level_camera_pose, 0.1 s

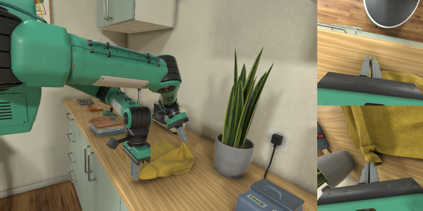R 154 370 831, 44 81 -40, -52 58 63, 2. L -50 398 567, 0 100 -1, -55 0 83, 5. Camera 436, 2 25 97, 100 -8 0
R539593458544581460448558563002 L487599392500600499445500583005

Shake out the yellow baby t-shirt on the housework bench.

R535595461544581461448559562000 L487600392500600499445500583007
